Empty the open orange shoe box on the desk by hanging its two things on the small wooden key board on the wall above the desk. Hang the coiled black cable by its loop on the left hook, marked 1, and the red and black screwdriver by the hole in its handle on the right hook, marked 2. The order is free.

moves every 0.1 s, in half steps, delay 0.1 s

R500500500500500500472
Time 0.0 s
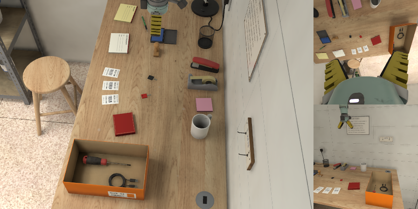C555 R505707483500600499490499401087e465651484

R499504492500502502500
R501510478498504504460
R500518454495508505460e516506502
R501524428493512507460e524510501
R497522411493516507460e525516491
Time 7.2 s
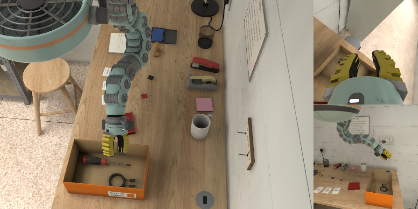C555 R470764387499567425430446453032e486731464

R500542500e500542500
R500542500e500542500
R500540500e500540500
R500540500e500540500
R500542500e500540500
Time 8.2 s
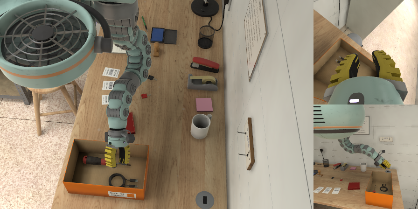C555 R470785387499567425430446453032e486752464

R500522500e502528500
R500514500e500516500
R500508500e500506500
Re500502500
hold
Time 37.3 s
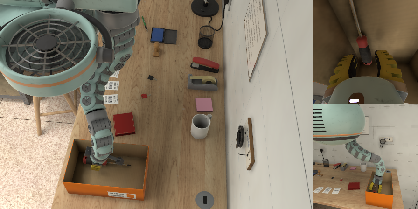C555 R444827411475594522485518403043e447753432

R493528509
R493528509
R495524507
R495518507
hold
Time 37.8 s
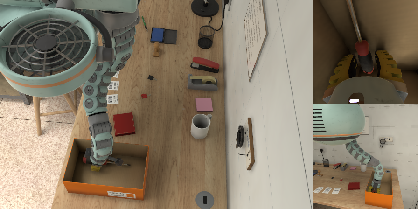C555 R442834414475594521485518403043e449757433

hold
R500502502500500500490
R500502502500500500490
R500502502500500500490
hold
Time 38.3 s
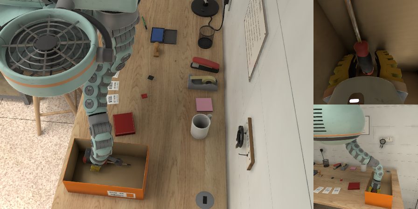C555 R442834414475594521485518403037e449758433

R502502502502500500483
hold
hold
hold
hold
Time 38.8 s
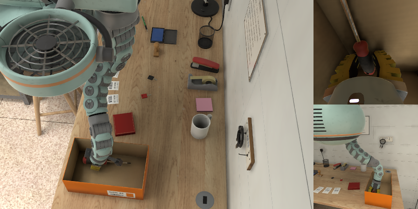C555 R442834414475594521485518403033e449758433

hold
hold
R500504502
hold
hold
R501490496
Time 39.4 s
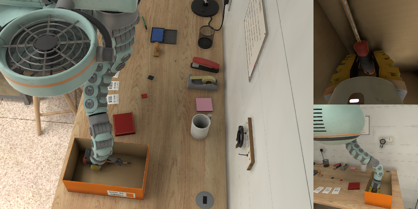C555 R442834414475594522486518403030e449758433

R503474490
R504456484
R505448480
R504452482
R504462486
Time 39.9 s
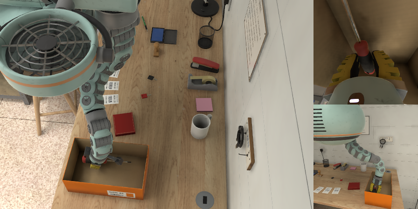C555 R443824410475594522485518403030e446752432

R503480492
hold
R500500502500500500500
hold
R500500500
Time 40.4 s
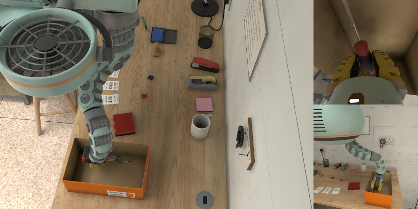C555 R443821410475594522486518403030e446750431

R502498498500502498500
R509492495499508494500
R517484494497518490500
R534470490499534480500
R552458485498548469500
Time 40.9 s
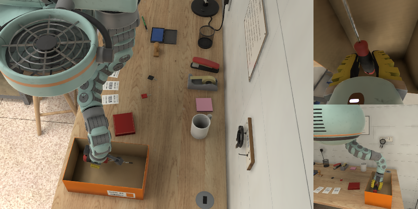C555 R447818409486596523474519405030e444749431

R571450479499560464500
R583448482501568460500
R595448482504570456500
R603448481510570457500
R609450482516572458500e505512505
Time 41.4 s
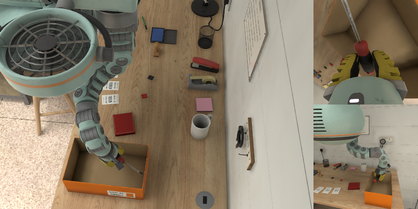C555 R467806404528594520437534431030e442747432

R613450480520570458500e511514507
R611450482525568459500
R609448480531566460500
R606446475537564460500
R602442473541562461500
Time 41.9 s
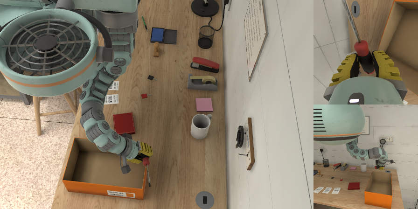C555 R496792399568573508428569488030e447752433

R598440472546558459500
R596440472550556460500
R593440470552552458500
R589438469554550459500
R583438466556548457500
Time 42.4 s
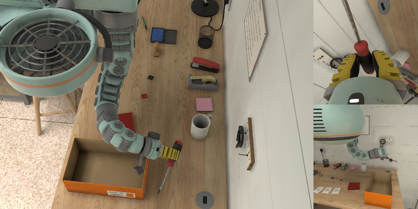C555 R521777391590543492466579551030e459758433

R581438468556544455500
R577440468556540455500
R573440465558540453500
R569442465558538453500
R567444468554534455500
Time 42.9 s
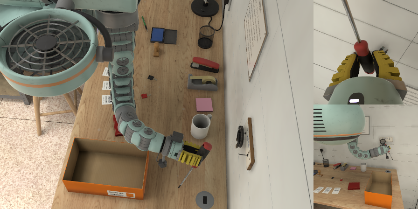C555 R541760381595514472520543588030e475761433

R558452473546528459500
R547464480534522468500e545496508
R532478486521514480500
R523488493509508491500
R518496498
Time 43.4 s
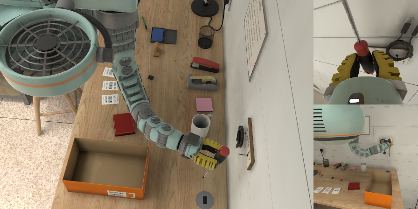C555 R553751375589499455545505589030e488760434

R514500500
R508500499
hold
R502502500502500500500
hold
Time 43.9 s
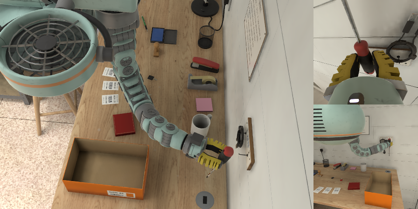C555 R555751375589499454546505589030e491760434

hold
hold
R506500499500500498500
R512500500
R516500498
R516502498500498500500
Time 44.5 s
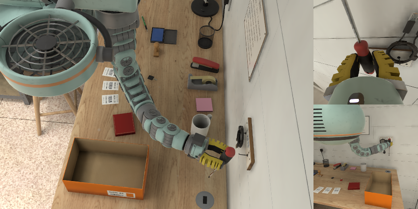C555 R557751375589498454546503589030e492760434

R516504498
R518504498
R518504498
R518504498
R520504499500500498500
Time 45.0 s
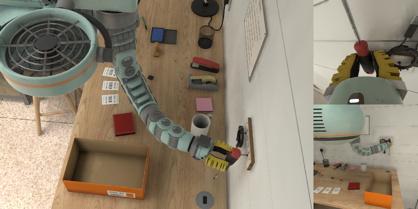C555 R562752374589498455545504589030e495759432

R520504499501500496500
R516504498499502494500
R510504497499502494500
R508504499499500494500
R506502501
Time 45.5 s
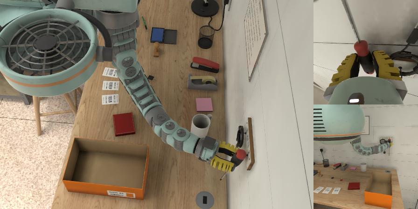C555 R566753374589493455545502589030e499759432

R504500501501500496500
hold
R500500498500500500500
hold
hold
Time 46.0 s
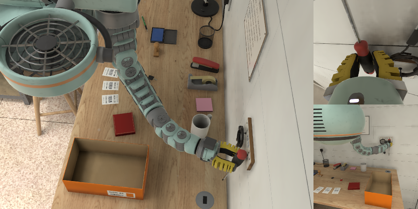C555 R567753374589492455545501589030e499759432

R500498500500500500512
hold
hold
R500500500
hold
hold
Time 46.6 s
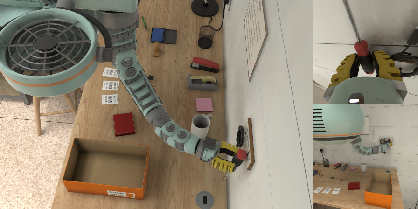C555 R567753374589492455545501589034e499759432

hold
hold
R494502503
R485502506500500500505
R471502508
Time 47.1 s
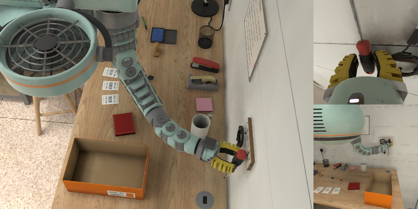C555 R567753374589492455545501589039e499760432

R457504509500500500526
R441504506
R429498505500498500538
R422500508
R422500508500500498524
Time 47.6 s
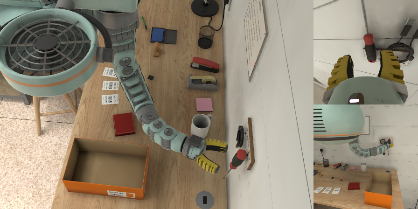C555 R554754376589493455545501589063e490762436

R437500506
R453502504
R475498503
hold
hold
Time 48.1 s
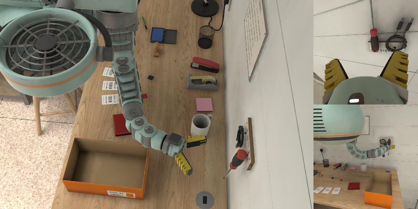C555 R539754378589492455545501589087e481763440

hold
hold
hold
hold
hold
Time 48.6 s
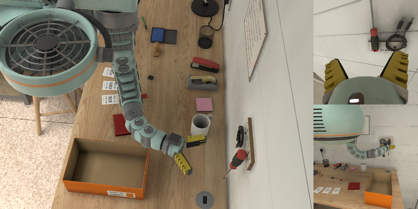C555 R539754378589492455545501589087e481763440

hold
hold
hold
hold
hold
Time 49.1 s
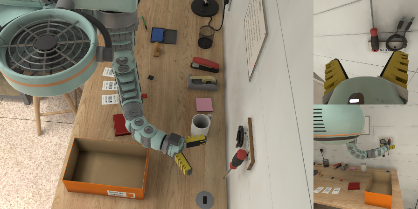C555 R539754378589492455545501589087e481763440

done
